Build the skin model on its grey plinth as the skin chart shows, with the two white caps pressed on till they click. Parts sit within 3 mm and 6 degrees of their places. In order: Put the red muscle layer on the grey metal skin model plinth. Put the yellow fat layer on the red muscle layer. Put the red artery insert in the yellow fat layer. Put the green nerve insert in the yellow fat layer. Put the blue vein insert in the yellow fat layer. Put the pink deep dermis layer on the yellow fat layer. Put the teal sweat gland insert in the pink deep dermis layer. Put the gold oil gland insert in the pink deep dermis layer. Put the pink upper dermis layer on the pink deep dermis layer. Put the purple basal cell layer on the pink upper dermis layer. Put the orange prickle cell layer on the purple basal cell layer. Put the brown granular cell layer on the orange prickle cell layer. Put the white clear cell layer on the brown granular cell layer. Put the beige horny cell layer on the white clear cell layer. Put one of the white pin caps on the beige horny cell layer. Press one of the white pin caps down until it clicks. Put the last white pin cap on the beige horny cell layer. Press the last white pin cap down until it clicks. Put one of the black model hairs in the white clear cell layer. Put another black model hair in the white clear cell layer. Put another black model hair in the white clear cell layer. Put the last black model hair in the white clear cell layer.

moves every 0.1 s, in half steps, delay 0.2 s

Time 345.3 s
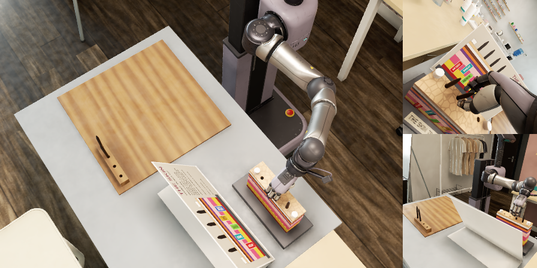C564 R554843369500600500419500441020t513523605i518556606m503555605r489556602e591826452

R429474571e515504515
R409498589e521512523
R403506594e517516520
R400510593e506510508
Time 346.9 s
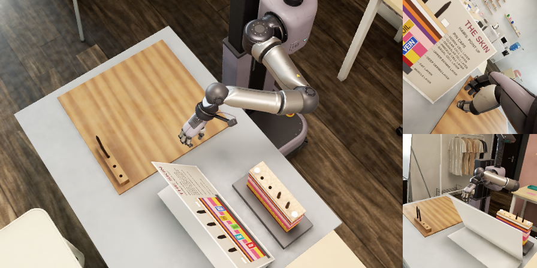C564 R485843416500600500418500442024t513521605i518558606m503557605r489558602e575821440

R368512524501502502500e372482472
R367510518e371488482
R366510512e372490493
R368510506e369492503
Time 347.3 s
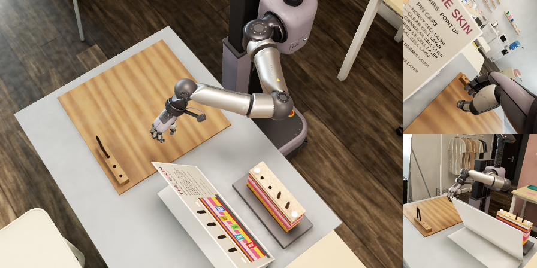C564 R462845421501600501418501442024t513521605i518558606m503557605r489558602e554817433

R367510500498502501500e370494514
R368510494e371494525
R368510490e372500536
R370510489e374504548
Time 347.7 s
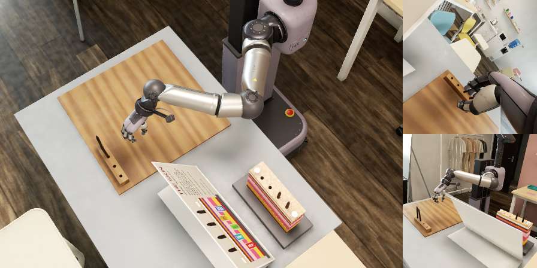C564 R438847422501600501418501443024t513521605i518558606m503557605r489558602e531815433

R376510488e373508560
R404518489
R437524492
R470518495
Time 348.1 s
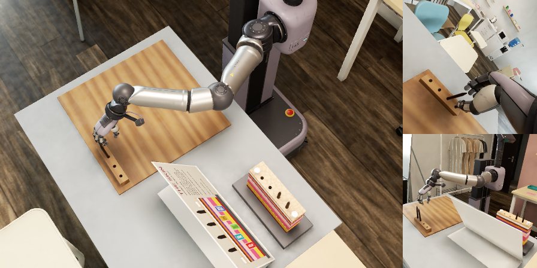C564 R415850421501600501418501443024t513521605i518558606m503557605r489558602e508816441

hold
hold
hold
hold
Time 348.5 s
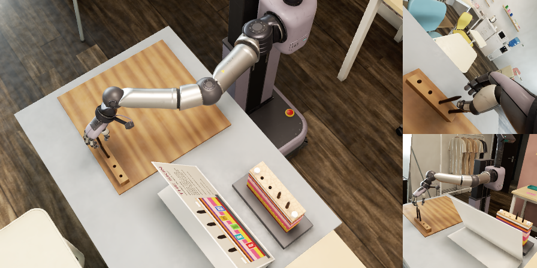C564 R409853420500600500418500443024t513521605i518558606m503557605r489558602e500817446

hold
R504498498
R504498495
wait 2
R503498501
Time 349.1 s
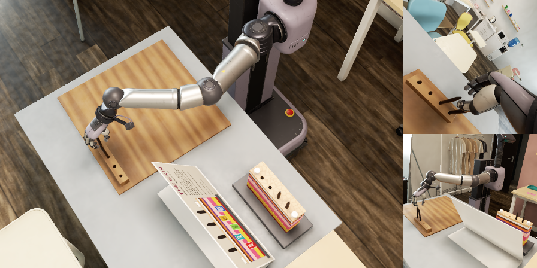C564 R409853419500600500418500443024t513521605i518558606m503557605r489558602e500817446

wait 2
R496516502
R491534505
R489546506
R495546503
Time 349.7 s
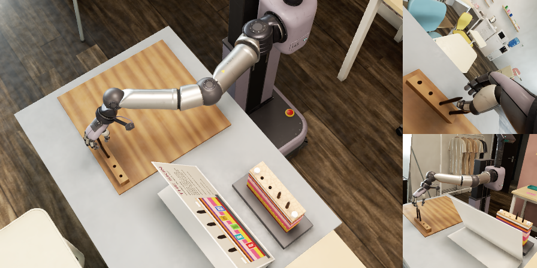C564 R409854419500600500418500443024t513521605i518558606m503557605r489558602e500817446

R500540500
R503534501
R503522501
hold
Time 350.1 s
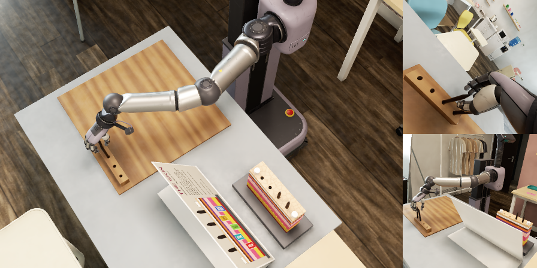C564 R407863420500600500418500443024t513521605i518558606m503557605r489558602e498818447

hold
R503498501t500507500i499494500m500495500r500496500
Rt500508500m500494500r500495500
Rt500508499i500493499r500495500
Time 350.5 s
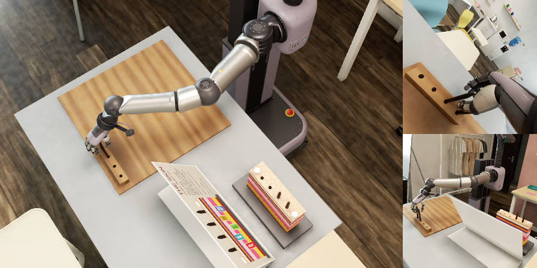C564 R407865420500600500418500443024t513521605i518558606m503557605r489558602e498819447

Rt500507499i500493499m500494499r500495500
Rt500506500i500494500m500494500r500495500
Rt500500499r500495500
Rt500499499m500495500r500495500
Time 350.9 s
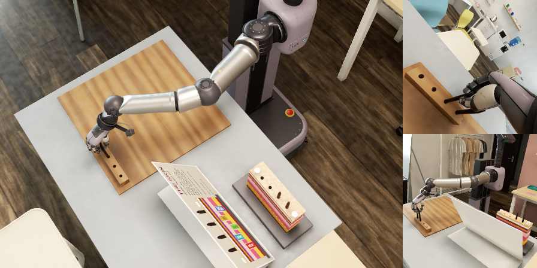C564 R407865420500600500418500443007t513529605i518549605m503550605r489552602e499819447

Rt500504499m500498500r500494500
Rt501509498i500496498m501499499r500493500
hold
Rt500507498i500497499
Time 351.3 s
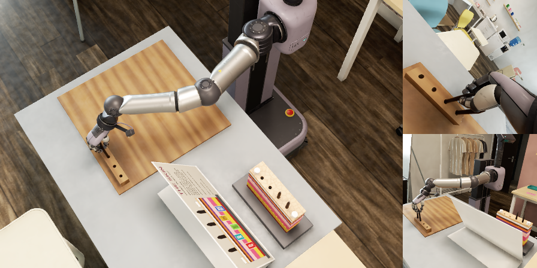C564 R407865420500600500418500443004t513529605i518547606m503545605r489545602e499819447

Rt500507498
Rt501508498i500496499
hold
Rm500498499
Ri499495498
R501494502t501509497
R501468502t501510497i499494498
R507436501
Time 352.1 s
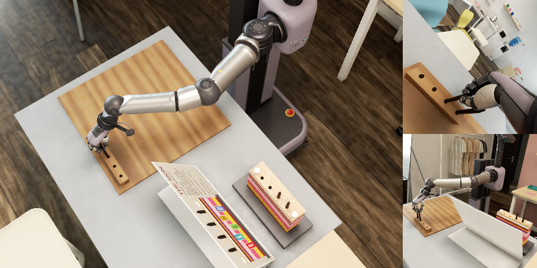C564 R407865420500600500418500443003t513531605i518547606m504546605r489541602e499819447

R532416501
R564414502e561484461
R600430502e593486445
R623446501e614492442
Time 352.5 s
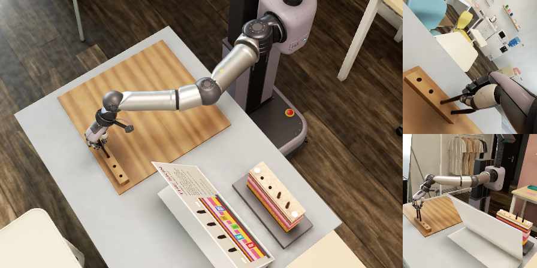C564 R408857420500600500417500443002t513532605i518547606m504546605r489541602e500817446

R633460500
R636464501
R634464497
R635464495e620500482
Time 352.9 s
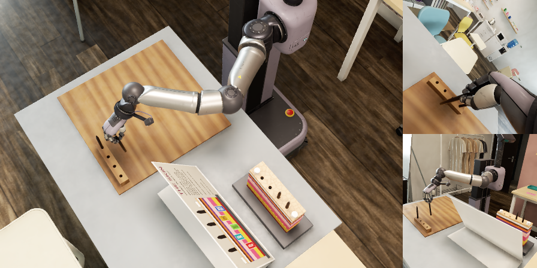C564 R427846420499600500417499444002t513532605i518547606m504546605r489541602e519815436

R635464490501498497500e615506492
R635464486e613510500
R632464480e610510508
R632466476e612514516
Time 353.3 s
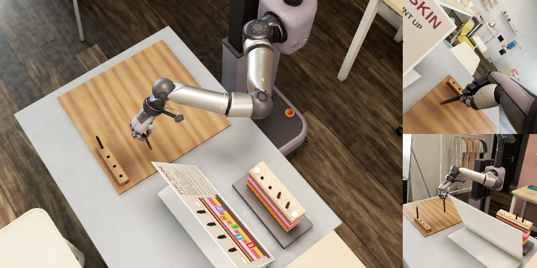C564 R451840419499600499418499443002t513532605i518547606m504546605r489541602e541814432

R632466472e607514523
R630464468e603516529
R628462464500498500500e595514534
R626462461e585514537
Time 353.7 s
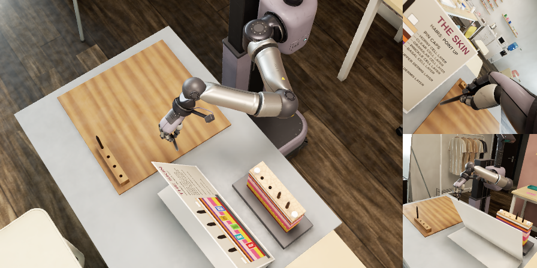C564 R474833414500600499418499443002t513532605i518547606m504546605r489541602e561817434

R624462457e574510538
R623464454e565506538
R622462448
R620462444e546502532
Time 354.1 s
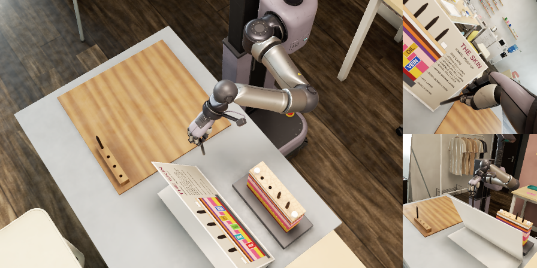C564 R493828408499600499418499442002t513532605i518547606m504546605r489541602e576819441

R618462440
R614464438e524496519
R612464434e516486514
R611466433500498500500e509482509
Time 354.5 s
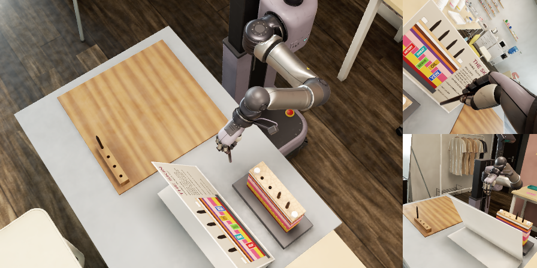C564 R517820397499600499418499442002t513532605i518547606m504546605r489541602e585819446

R610476433e509470509
R601492438e511470512
R573516457e509494509
R540534477t502508498m500497499e511510508
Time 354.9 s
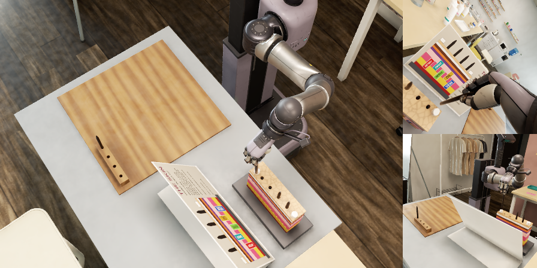C564 R537815384499600500419499442002t513532605i518547606m504546605r489541602e588816449

R515534494e509518504
Re506508503
hold
hold
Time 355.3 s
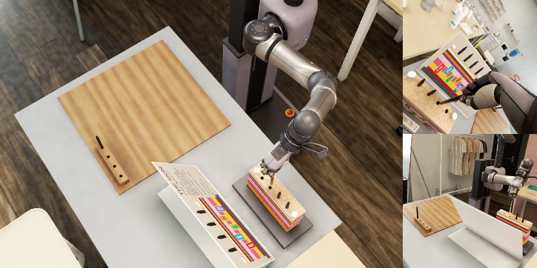C564 R546819378499600500419499442002t513532605i518547606m504546605r489541602e590817450

hold
R501498502
hold
R501500502
R501510502
R500522500
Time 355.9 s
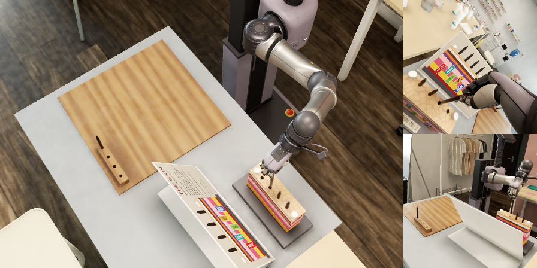C564 R547820378499600499419499441002t514532605i518547606m503545605r489541602e590817451

R500524500
R500520500
R501516502
R502514504
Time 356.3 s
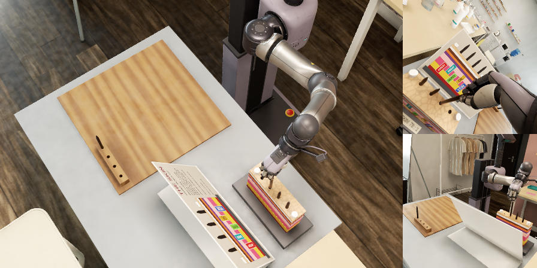C564 R546823377499600500419499441002t514532605i518547606m503545605r489541602e591819451

hold
Rt500508497i499493497m500499499
hold
hold
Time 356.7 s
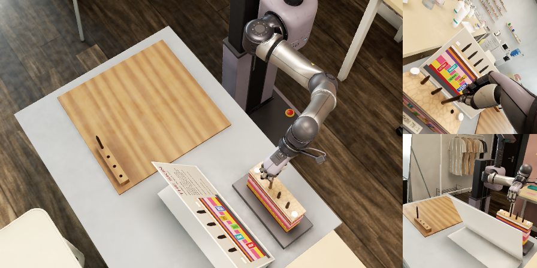C564 R547826377499600500419499441002t514532605i518547606m503545605r489541602e591820452

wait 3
R500498504
R498498505
Re498508496
hold
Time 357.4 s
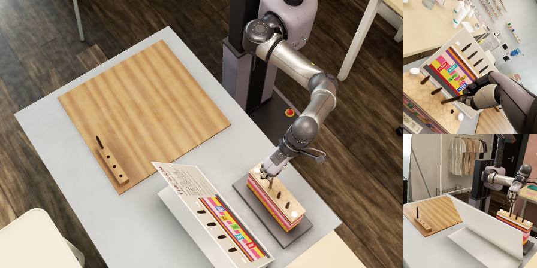C564 R547826377499600500419499441002t513531605i517547605m503546605r489541602e591820452

hold
hold
R508506503
R514514502
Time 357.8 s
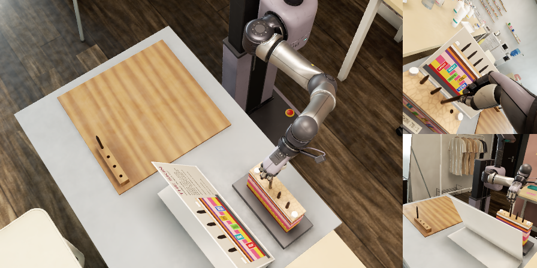C564 R546826378499600499419499442002t513531605i517547605m503546605r489541602e591821451

R514528502
R507536501
R503544501
R501546502
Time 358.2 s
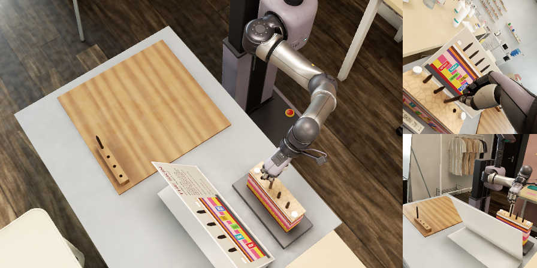C564 R548829377499600500419499441002t513531605i517547605m503546605r489541602e592823452

R502546504e504532507
R502544504
R502538504
R502530504
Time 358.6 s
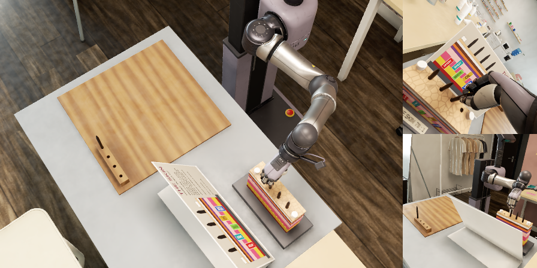C564 R548837377499600500419499441002t513531605i517547605m503546605r489541602e593827454

R502516504
hold
R502500504
hold
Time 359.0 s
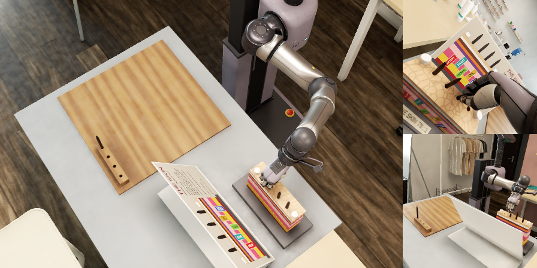C564 R548843377499600499419499441002t513532605i517547605m503546605r489541602e594831455

hold
Rt501506498i500495498m500499500
Rt500502500i500498500
Rt500499500i500501500m500501500r500501500
Rt500498500i500502500m500502500r500503500
R501498502t500497500i500503500m500504500r500504500
Rt500495500i500504500m500505500r500505500
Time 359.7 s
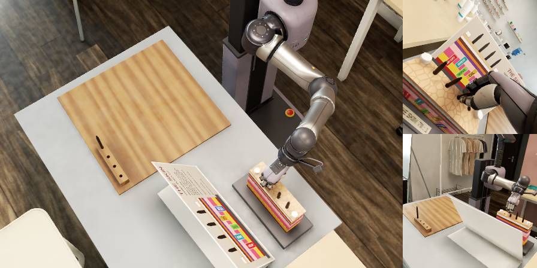C564 R548843377499600499419499441004t513531605i518549606m503547605r489541602e594831455

Rt500493500i500507500m500508500r500509500
Ri500504499m500506500
Rr500508500
Rr500506500
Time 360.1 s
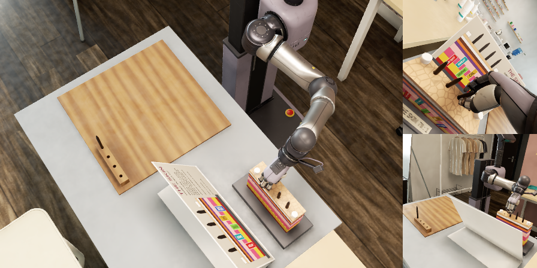C564 R548843377499600500419499441016t512525605i518555606m503554605r489549602e594831455

hold
hold
hold
R495470507
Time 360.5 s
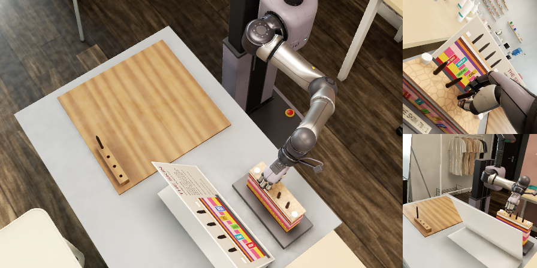C564 R548843377499600499419499441020t512523605i518555605m503556605r489556602e594831455

R483448516t500498500i500502501m500502501r500502500
R452450537e495482491
R420474558i500502500m500501500e498496496
R400498573e495506496
R393508576e492508493
